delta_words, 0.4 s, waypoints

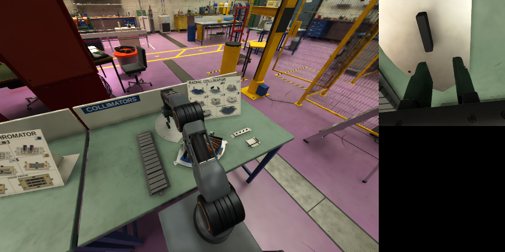R -126 583 652, 1 100 0, 88 -1 47, 30. Base. Camera 674, 0 71 71, 100 0 0

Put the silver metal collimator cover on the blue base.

R left 30 down 20 away 20 cw 3 B500500500
